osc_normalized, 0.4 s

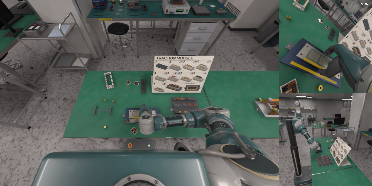R 318 -22 41, 2 0 -100, 100 -2 2, 54, tips 15 12 124, 23 81 125, 7 81 126, -10 43 56, -22 42 51. Base. Head 0 60. Camera 119 -3 690, 50 0 -87, 0 -100 0

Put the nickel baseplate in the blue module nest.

[0.002, 0.000, -0.055, 0.000, 0.000, 0.000, 0.18, 0.000, 0.000, 0.000, 0.000, 0.000, 0.000, 0.000, 0.000, 0.000, 0.000, 0.000, 0.000, 0.000, 0.000, 0.000, 0.000, 0.000, 0.000, 0.000, 0.000]
